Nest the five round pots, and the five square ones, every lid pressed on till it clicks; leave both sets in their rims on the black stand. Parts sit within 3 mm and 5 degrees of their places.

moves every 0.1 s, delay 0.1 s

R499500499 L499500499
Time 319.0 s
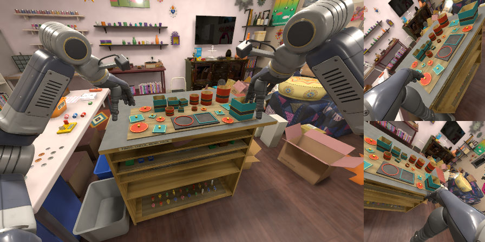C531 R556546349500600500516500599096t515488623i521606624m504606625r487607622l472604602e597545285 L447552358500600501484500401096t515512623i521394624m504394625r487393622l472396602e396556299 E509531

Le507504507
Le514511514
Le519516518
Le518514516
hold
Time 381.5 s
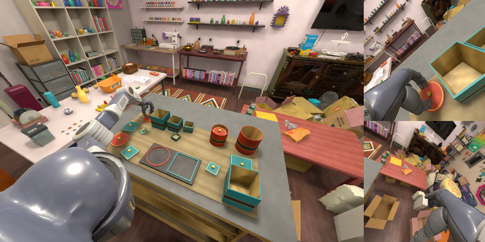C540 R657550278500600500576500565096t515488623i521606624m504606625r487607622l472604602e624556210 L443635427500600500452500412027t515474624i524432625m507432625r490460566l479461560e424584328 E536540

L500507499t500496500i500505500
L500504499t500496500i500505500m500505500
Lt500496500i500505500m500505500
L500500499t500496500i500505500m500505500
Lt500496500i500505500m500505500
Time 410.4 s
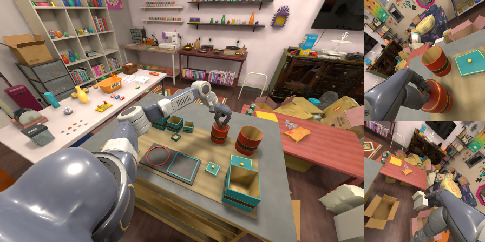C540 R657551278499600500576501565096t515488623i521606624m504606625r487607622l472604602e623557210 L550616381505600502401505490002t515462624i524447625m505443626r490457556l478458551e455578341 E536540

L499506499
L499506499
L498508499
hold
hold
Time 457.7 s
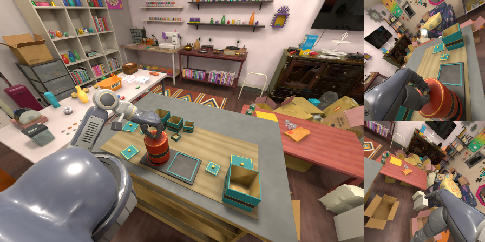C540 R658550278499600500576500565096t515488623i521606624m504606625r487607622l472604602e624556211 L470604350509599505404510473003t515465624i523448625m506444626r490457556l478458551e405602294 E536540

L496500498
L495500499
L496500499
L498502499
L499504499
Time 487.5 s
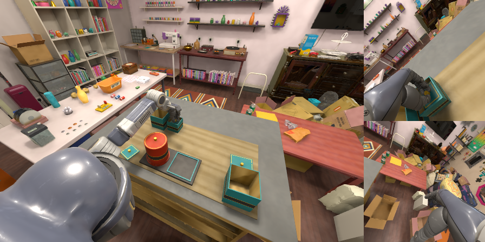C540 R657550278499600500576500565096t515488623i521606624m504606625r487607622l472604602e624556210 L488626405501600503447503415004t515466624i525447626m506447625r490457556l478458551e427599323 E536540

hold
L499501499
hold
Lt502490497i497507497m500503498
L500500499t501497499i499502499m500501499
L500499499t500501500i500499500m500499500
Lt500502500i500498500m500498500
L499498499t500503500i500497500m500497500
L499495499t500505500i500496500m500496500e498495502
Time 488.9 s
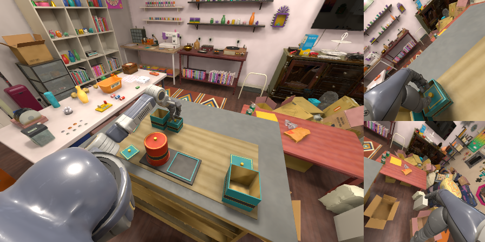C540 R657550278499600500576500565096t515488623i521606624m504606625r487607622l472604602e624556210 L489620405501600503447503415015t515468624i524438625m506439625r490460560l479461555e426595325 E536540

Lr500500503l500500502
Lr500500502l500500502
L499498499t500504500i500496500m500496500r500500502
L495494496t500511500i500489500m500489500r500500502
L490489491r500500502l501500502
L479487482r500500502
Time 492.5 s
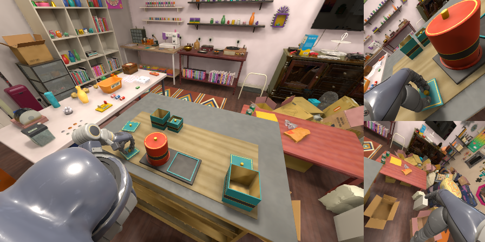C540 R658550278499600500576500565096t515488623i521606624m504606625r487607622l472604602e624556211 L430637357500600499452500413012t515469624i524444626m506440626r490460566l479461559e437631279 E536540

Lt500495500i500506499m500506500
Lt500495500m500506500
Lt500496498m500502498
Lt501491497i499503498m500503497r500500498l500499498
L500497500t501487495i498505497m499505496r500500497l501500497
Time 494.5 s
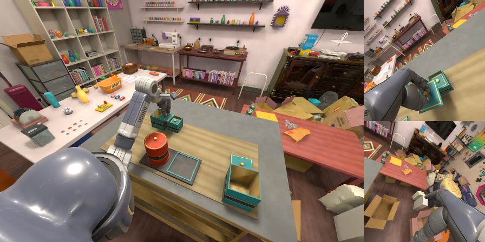C540 R657550278500600500576500565096t515488623i521606624m504606625r487607622l472604602e624557210 L481607399500600499471499404003t515465624i524450625m506444625r490457556l478458551e439605325 E536540

L524501519501497500500
L512508510e514501504
L503511502
L499510499
L498506499
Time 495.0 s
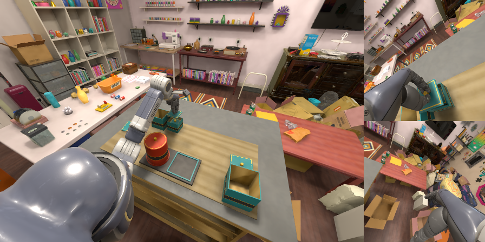C540 R657550278499600500576500565096t515488623i521606624m504606625r487607622l472604602e624557210 L488611404500600500474500404003t515465624i524450625m506444625r490457556l478458551e445605327 E536540

L498503499
L499502499
hold
hold
hold
Le495496502
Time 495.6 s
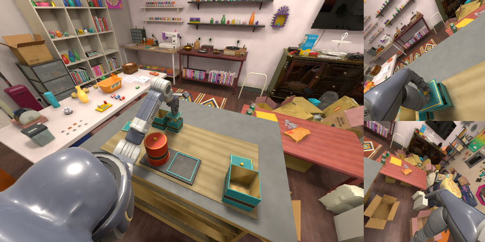C540 R657550278499600500576501565096t515488623i521606624m504606625r487607622l472604602e624556210 L488612404500600500473500404003t515465624i524450625m506444625r490457556l478458551e445606327 E536540

Le484489503
Le477482504
Le475478504
Le476476503
L499499499500499499500e478475503
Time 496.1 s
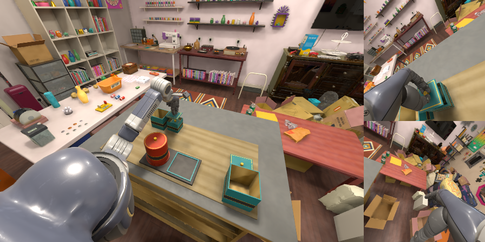C540 R657550278499600500576500565096t515488623i521606624m504606625r487607622l472604602e624556210 L488612404499600500473500404003t515465624i524450625m506444625r490457556l478458551e433597328 E536540

Le479473503
Le481471503
Le483468503
Le486467503
L498499499e491475502
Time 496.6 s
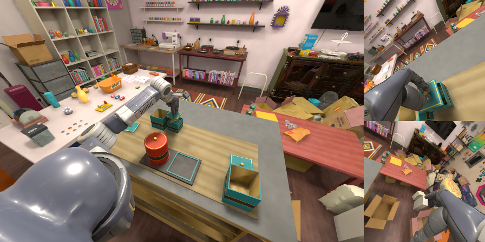C540 R657550278499600500576500565096t515488623i521606624m504606625r487607622l472604602e624557210 L488613404500600500474500403003t515465624i524450625m506444625r490457556l478458551e423580329 E536540

hold
hold
hold
L500504500501502498500
L501510500502503497500
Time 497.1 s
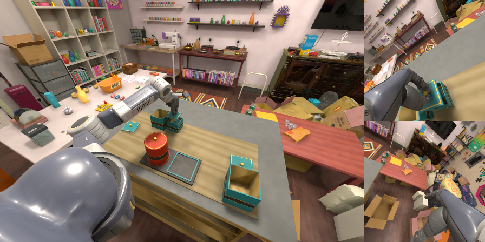C540 R657551278499600500576500565096t515488623i521606624m504606625r487607622l472604602e624557210 L488613404500600500474500404003t515465624i524450625m506444625r490457556l478458551e421579329 E536540

L500513499502503496500
L500512499502503496500
L500510500
L500509500
L500508499
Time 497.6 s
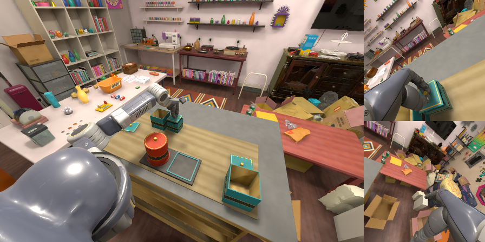C540 R657550278499600500576500565096t515488623i521606624m504606625r487607622l472604602e624557210 L489619405506600503469504405003t515465624i524450625m506444625r490457556l478458551e420585326 E536540

L500506499
L499505499
L499506499
L499508499
L499510499e500501500
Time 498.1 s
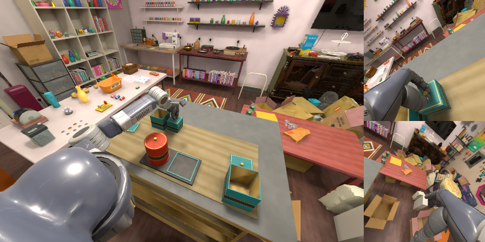C540 R657551278499600500576500565096t515488623i521606624m504606625r487607622l472604602e624557211 L489622405506600503469505405003t515465624i524450625m506444625r490457556l478458551e420587326 E536540

L499510499
hold
hold
L499503499
L499497499
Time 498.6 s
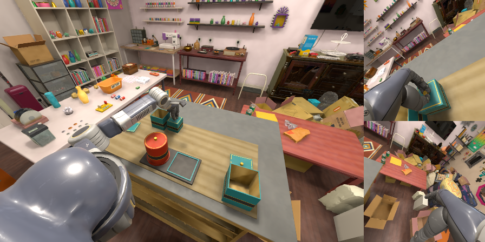C540 R658551278499600500576500565096t515488623i521606624m504606625r487607622l472604602e624557211 L489622406506600503469505405003t515464624i524450625m506443625r490457556l478458551e420585326 E536540

L499490499
L499481499
L499468498
L500460498e502479508
L501456499e502473509
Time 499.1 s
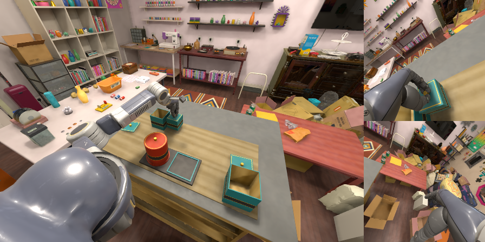C540 R657550278500600500576500565096t515488623i521606624m504606625r487607622l472604602e624556210 L488612405506600502469504405003t515465624i524450625m506443625r490457556l478458551e420579327 E536540

L500457500
L498464500
L494473501
L482480505
L470484509
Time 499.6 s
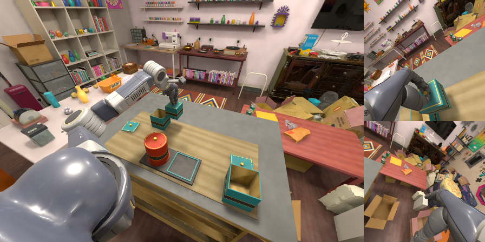C540 R657550278499600500576501565096t515488623i521606624m504606625r487607622l472604602e623556210 L485593406506600502469504405003t515465624i524450625m506443625r490457556l478458551e419570329 E536540

L461488512501499499500e489494493
L459493513501498499500
L464499512
L475504508
L487509503
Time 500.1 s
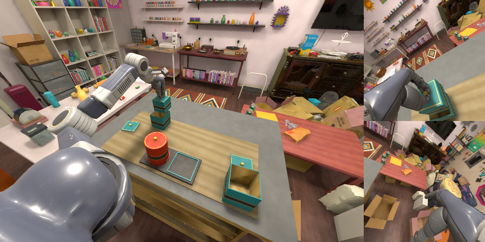C540 R657550278500600500576500565096t515488623i521606624m504606625r487607622l472604602e624556210 L468590412507600503471505404003t515464624i524450625m506443625r490457556l478458551e415570325 E536540

L496510500
L500509499
L500506499
hold
L500501498
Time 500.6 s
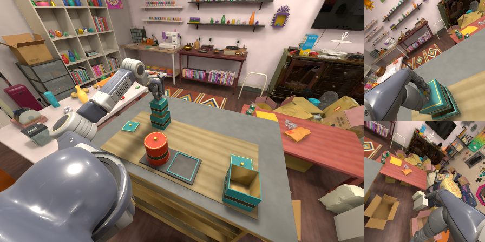C540 R657550278499600500576500565096t515488623i521606624m504606625r487607622l472604602e624556210 L466595413506600503471505404003t515464624i524450625m506443625r490457556l478458551e414573325 E536540

L500500498
hold
hold
hold
hold
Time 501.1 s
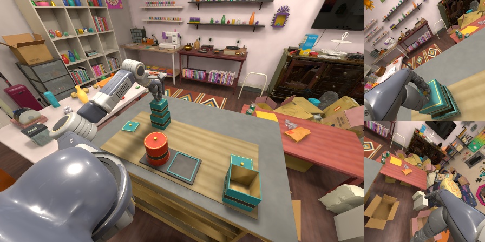C540 R657550278500600500576500565096t515488623i521606624m504606625r487607622l472604602e624556210 L466595413506600503471505404003t515464624i524450625m506443625r490457556l478458551e414573324 E536540

L500501499501500502500
L500504499501500503500
L500508498
L500512498500500501500e500503499
L499519499e499507497
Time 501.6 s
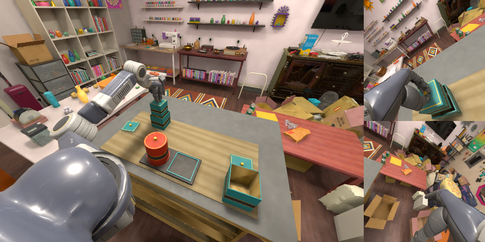C540 R657550278499600500576501565096t515488623i521606624m504606625r487607622l472604602e624556210 L466598413504600504471505404003t515464624i524450625m506443625r490457556l478458551e414574324 E536540

L499525499e500514496
L500528499e501516496
L500527499e501514496
L500527499e501514496
L500526498
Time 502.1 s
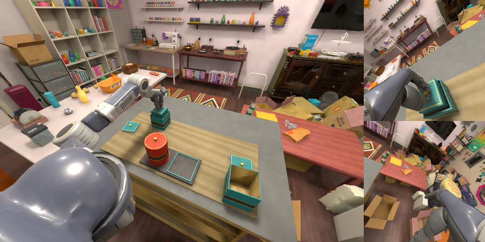C540 R657551278500600500576500565096t515488623i521606624m504606625r487607622l472604602e624557210 L466613413503600504471505404003t515464624i524450625m506443625r490457556l478458551e414582322 E536540

L500518498
L500510499
L499506499
L500504499
hold
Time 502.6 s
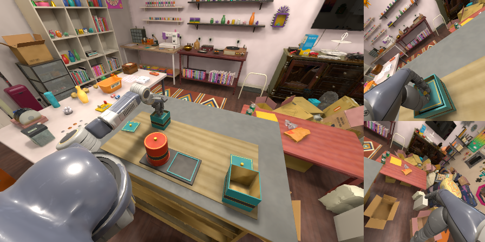C540 R657550278500600500576500565096t515488623i521606624m504606625r487607622l472604602e624556210 L466621413503600504471505404003t515464624i524450625m506443625r490457556l478458551e415586321 E536540

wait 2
L500500499t500493498i499503499m500506498
L500499499t500497499i499501499m500502499
Lt500501500i500499500m500499500
L500498499t500502500i500498500m500498500
L499495499t500503500i500497500m500496500
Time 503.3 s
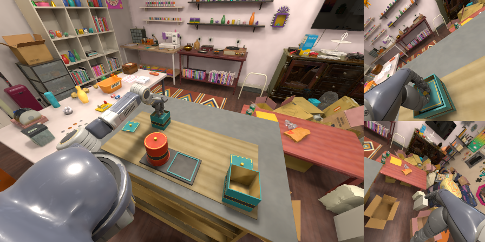C540 R657550278499600500576501565096t515488623i521606624m504606625r487607622l472604602e624556210 L466621413503600504471505404005t515466624i524449625m506442625r490457556l478458551e415585321 E536540

L499490499t500503500i500497500
L500484499i500497500
L500481498t500499500i500496500r500501501l500501501
L500487498t500499500i500493500r500501502
Lr500502506l500501504
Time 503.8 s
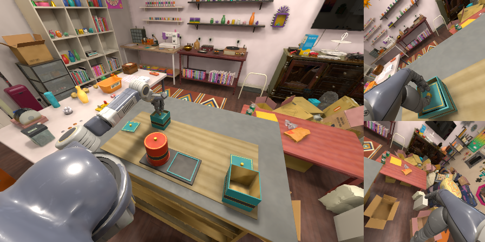C540 R657550278500600500576500565096t515488623i521606624m504606625r487607622l472604602e624556210 L466614413503600504471505404012t515468624i524443625m506439625r490458557l478459551e414583322 E536540

Lr500501504l501503505
Lr500502507l501502506
L499499499t500505500i500495500m500495500l501500503
L493497498500501500500t500511500i500489500m500489500r500501504l500499503
L485496497500503500500l501500502e494496496
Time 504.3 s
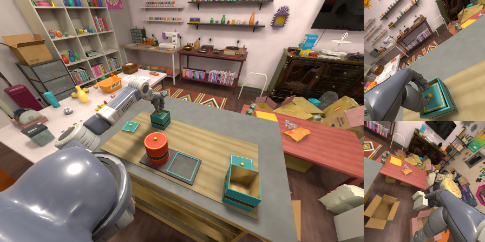C540 R657550278499600500576500565096t515488623i521606624m504606625r487607622l472604602e624556210 L465614413503600504471505405018t515470624i524437625m506436625r490460564l478461557e414582321 E536540

L472497495500506500500r500500501l500500502
L459499494500509501500
L452502493499511501500
L450504493499512501500
L450507493499512501500
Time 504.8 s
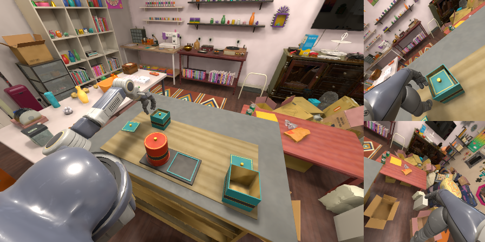C540 R657550278500600500576500565096t515488623i521606624m504606625r487607622l472604602e624557210 L443614410502600502455503411036t515479624i524428625m506428625r490460566l478461560e408583314 E536540

L451510492499511501500e494501492
L453515492499511501500e496499495
L456520493500510501500e498500498
L467524495500508501500
L480526496500505501500
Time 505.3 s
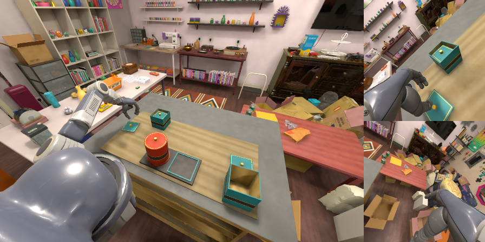C540 R658550278500600500576500565096t515488623i521606624m504606625r487607622l472604602e624557210 L421623407501600501440501420036t515479624i524428625m506428625r490460566l478461560e406584312 E536540

L492521498
L498514499
L500506499500500501500
L500502498
hold
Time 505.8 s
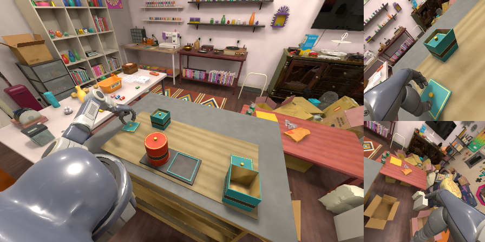C540 R658550278500600500576500565096t515488623i521606624m504606625r487607622l472604602e624556210 L418631406500600500437500422036t515479624i524428625m506428625r490460566l478461560e407587312 E536540

L500500499
hold
hold
L500505499t500496500i500503500m500504500
L499510498i500504500m500505500
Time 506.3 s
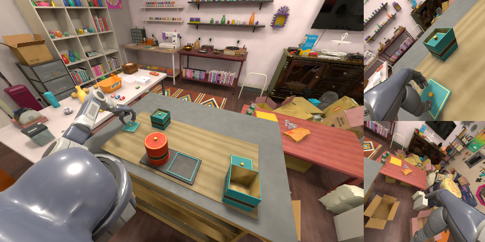C540 R658550278500600500576500565096t515488623i521606624m504606625r487607622l472604602e624556210 L418632406500600500437500422036t515479624i524428625m506428625r490460566l478461560e408588312 E536540

L500511498t500496500m500505500
L500509499t500497500i500504500m500505500
L500507499t500497500i500504500m500505500
L500505499i500504500m500505500
Lt500497500i500504500m500505500
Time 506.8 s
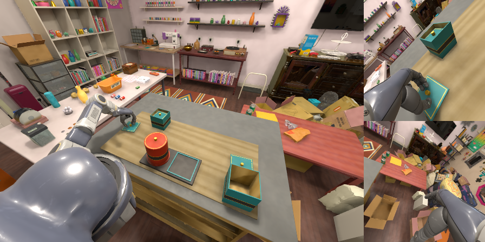C540 R658550278500600500576500565096t515488623i521606624m504606625r487607622l472604602e624556210 L417637406500600500437500422022t515473624i524435625m506437625r490460566l478461560e409590312 E536540

Lt500497500i500504500m500505500
Lt500497500i500504500m500505500
Lt500497500i500504500m500505500
Lt500497500i500504500m500505500
Lt500496500i500504500m500506499
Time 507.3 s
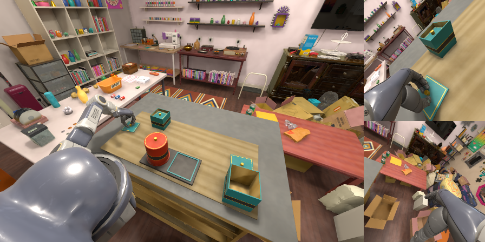C540 R658550278500600500576500565096t515488623i521606624m504606625r487607622l472604602e624556210 L417638406500600500437500422011t515469624i524441625m506444626r490460566l478461560e409590312 E536540

L500498499i500504500m500506499
L500496499t500501500i500505500m500501499
L502489499i500505500
L504480499500501500500i499505500m500499500
L512470500500502500500t501492498i499501499m499503499
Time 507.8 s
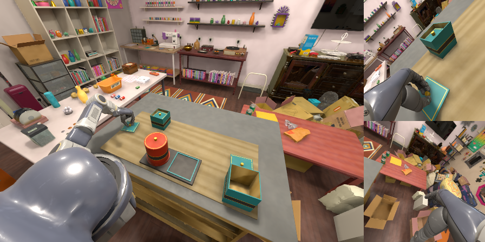C540 R658550278500600500576500565096t515488623i521606624m504606625r487607622l472604602e624556210 L418633406500600500437500422008t515470624i524447626m507446625r490460566l478461560e408589312 E536540

L521463501500503500500t501488498i499501499m499505499r500500497l501500497e498484507
L529463503500504500500t501490498i499500499e500482509
L535466504500504500500i499503498r500500497
L539470504500505500500t500492498i499505498m500505498r500500497l501499498
L541473504500506500500t500491497m500505497l501499498
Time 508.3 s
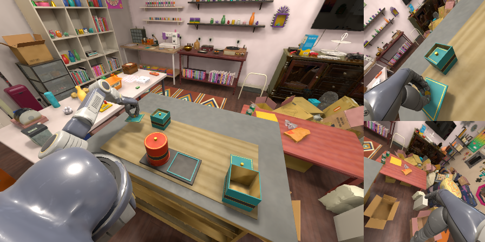C540 R658550278500600500576500565096t515488623i521606624m504606625r487607622l472604602e624556210 L432617408500600500432500426005t516466624i524445625m506448626r490460563l479460557e409581317 E536540

L543476504500506500500r500500497l500500498
L544479505500506499500r500499497l500500498
L544482505500506499500l500500498e516488518
L543487504500505500500e516488517
L536494503500504500500r500499498l500499498
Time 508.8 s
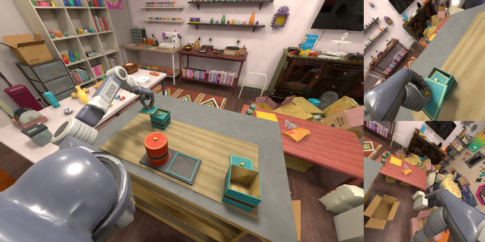C540 R657550278500600500576500565096t515488623i521606624m504606625r487607622l472604602e624556210 L456606411500600500424500434005t516466624i524445625m506448625r490459559l479460553e416575326 E536540

L525502502500503500500
L512508501500502499500
L504511499t499491497r500499499l500499499
L500509499
L499506499
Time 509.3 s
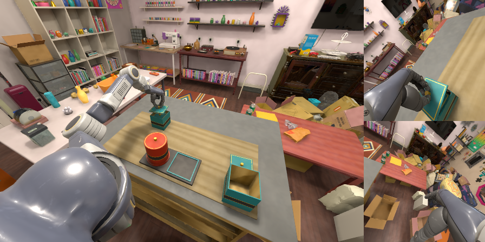C540 R657550278500600500576500565096t515488623i521606624m504606625r487607622l472604602e624557210 L465609413501600500422500438005t516466624i524446625m506448625r490458557l478458551e420577328 E536540

L499503499t499491498r499499499
hold
hold
hold
L500501499502503500500t499490497
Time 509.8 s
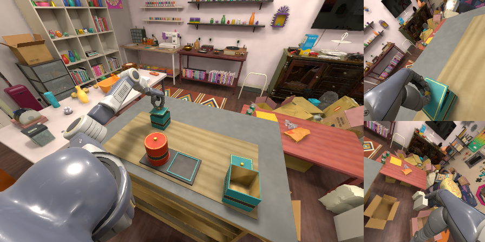C540 R657550278499600500576500565096t515488623i521606624m504606625r487607622l472604602e624557210 L465610413501600500422500438005t515467624i524446625m506448625r489457556l478458551e420578328 E536540

L500502499503506499500i499505498
L500502499502507499500t499489497m500505498
L500502499502506499500
L500502499503506499500t500489496i498505498
L500503499502506499500m499506497
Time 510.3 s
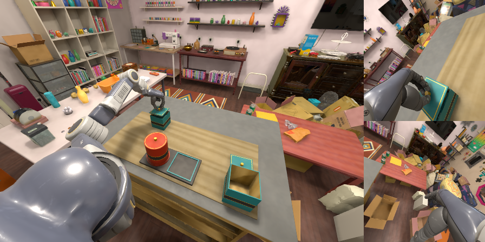C540 R657550278500600500576500565096t515488623i521606624m504606625r487607622l472604602e624557210 L465611413502600504416504446005t515466624i524446625m507447625r489457556l478458551e420580328 E536540

L500505499501504499500t500489496
L500507498
L500506498
L500505499
L500505499t499491497i499505498
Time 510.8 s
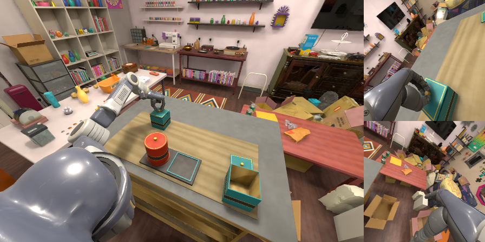C540 R657550278500600500576500565096t515488623i521606624m504606625r487607622l472604602e624557210 L465615413503600505413506450005t515466624i523446625m506448625r489457556l478458551e421582327 E536540

L500506499t499492498m500505498
L499507499
L499509499t500490497
L499509499t500488496i499505498m500505497
Lt500487496i499506498m500506497
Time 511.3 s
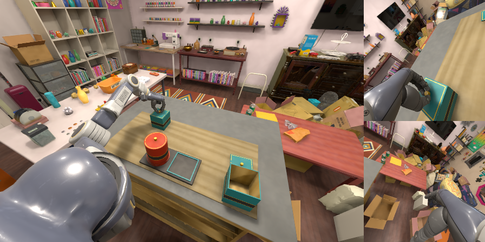C540 R657551278499600500576500565096t515488623i521606624m504606625r487607622l472604602e624557211 L465616414504600506414506450004t515466624i523446625m506448625r489457556l478458551e421583328 E536540

hold
hold
L499503499
L500497498e498495501
L502491496
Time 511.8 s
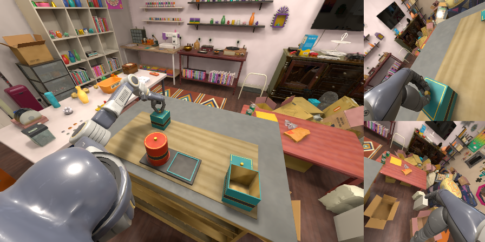C540 R658550278499600500576501565096t515488623i521606624m504606625r487607622l472604602e624556211 L465616413503600505414505450004t515466624i524446625m507448625r489457556l478458551e421582328 E536540

L505484491
L512477482
L520475474
L527474467
L531475463e490497492
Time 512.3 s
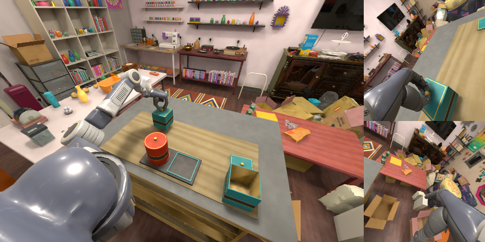C540 R657550278500600500576500565096t515488623i521606624m504606625r487607622l472604602e624556210 L474605403503600505414506450004t515466624i524446625m507448625r489457556l478458551e416581324 E536540

L532477461500499500500e491496493
L532479460e494495496
L532480459e497495499
L533481459500499499500e498491501
L533482459
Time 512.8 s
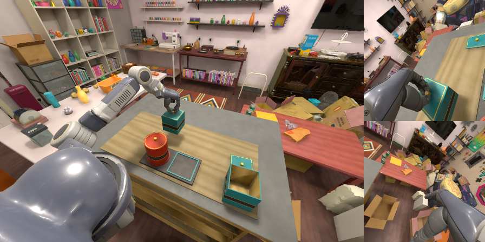C540 R657550278499600500576501565096t515488623i521606624m504606625r487607622l472604602e624556210 L492595382503600506414506449004t515466624i524446625m507448625r489457556l478458551e413578322 E536540

L533483459
L533483459
L534484459500499500500e511484513
L533485459e513480514
L533485458e518478516
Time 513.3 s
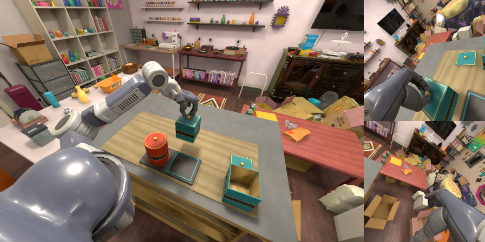C540 R657550278499600500576501565096t515488623i521606624m504606625r487607622l472604602e624556210 L510586360503600507415506448004t515466624i524446625m507448625r489457556l478458551e417570327 E536540

L534485458e522479518
L534487459500499500500e527477520
L533487459e532476519
L533488458500499499500t499488496m499508496e536474517
L534489458e541472515
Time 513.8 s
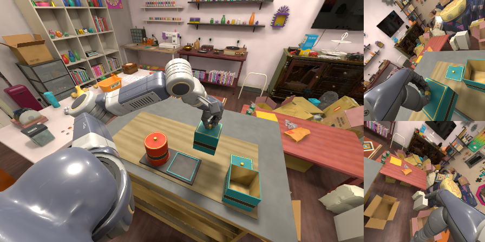C540 R657550278499600500576501565096t515488623i521606624m504606625r487607622l472604602e623556210 L528580338504600507416507447004t515466624i524446625m507448625r489457556l478458551e432557337 E536540

L534490458
L533491458499499500500e555482512
L533493458e561489509
L532496460500499499500e557489504
L528500464e550485497
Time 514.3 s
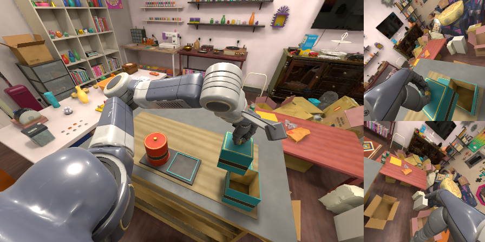C540 R657551278499600500576501565096t515488623i521606624m504606625r487607622l472604602e623556210 L549576314504600507417507445004t515466624i524446625m507448625r489457556l478458551e460547342 E536540

L520506473e537492496
L512511482500500500500e524498497
L505513491
L500512497
L498509500
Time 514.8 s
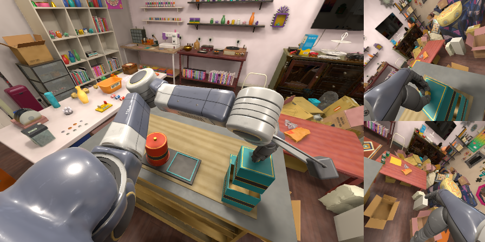C540 R657551278499600500576501565096t515488623i521606624m504606625r487607622l472604602e623556211 L554582307504600507417507445004t515466624i524446625m507448625r489457556l478458551e472546341 E536540

L498506500
hold
L499501500
hold
hold
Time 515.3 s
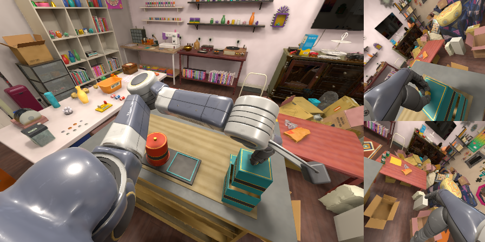C540 R657551278499600500576501565096t515488623i521606624m504606625r487607622l472604602e623556210 L554584307504600507417507445004t515466624i524446625m507448625r489457556l478458551e472547342 E536540

hold
hold
hold
L497499500
hold
